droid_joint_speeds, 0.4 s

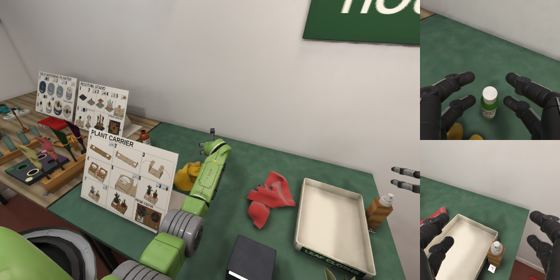R joints 27 19 65 42 77 -101 80, 714 -323 1138, 77 41 -50, 47 -88 0, 106, tips 19 -61 147, 18 61 147, -18 61 146, -18 -61 147. L joints 5 29 33 42 -12 -63 142, 806 364 952, 70 46 -55, 55 -83 0, 40, tips 18 28 147, 18 -28 147, -18 -28 147, -18 28 147. Torso joints 666. Base. Head 26 35. Camera 114 37 1530, 74 35 -57, 43 -90 0

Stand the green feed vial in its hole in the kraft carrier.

[0.00, 0.00, 0.00, 0.00, 0.00, 0.00, 0.00, 0.16, 0.000, 0.000, 0.000, 0.000, 0.000, 0.000, 0.000, 0.000, 0.000, 0.000, 0.000, 0.000, 0.00, 0.00, 0.01, 0.00, 0.00, 0.00, 0.00, 0.76, 0.000, -0.013, -0.001, 0.000, 0.012, -0.001, 0.000, 0.013, 0.000, 0.000, -0.016, 0.000, 0.000, 0.000, 0.000, 0.000, 0.00, 0.00]
